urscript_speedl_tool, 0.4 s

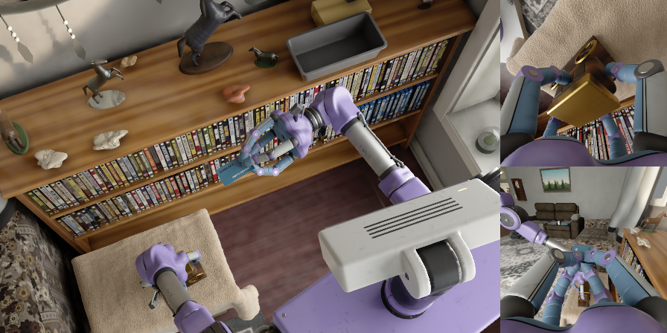R -54 1318 588, -83 0 -56, -40 71 58, 0, tips 0 -8 177, 8 3 178, -7 6 176, -16 -4 171. L -298 1800 430, 3 99 16, -88 11 -47, 116, tips 0 66 179, 44 -1 175, 0 -70 179, -43 -1 175. Camera 2257, -3 92 40, 100 4 0

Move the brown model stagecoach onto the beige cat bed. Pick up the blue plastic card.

speedl(in_tool([0.000, 0.000, 0.000, 0.00, 0.00, 0.00]), a=5) # right
rq_move(255) # right
set_thumb([0.000, 0.000, 0.000]) # right
set_index([0.000, 0.000, 0.000]) # right
set_middle([0.000, 0.000, 0.000]) # right
set_ring([0.000, 0.000, 0.000]) # right
speedl(in_tool([0.000, 0.000, 0.000, 0.00, 0.00, 0.00]), a=5) # left
rq_move(78) # left
set_thumb([0.000, 0.010, 0.000]) # left
set_index([0.064, -0.001, 0.007]) # left
set_middle([-0.001, -0.032, -0.002]) # left
set_ring([-0.081, 0.003, 0.008]) # left
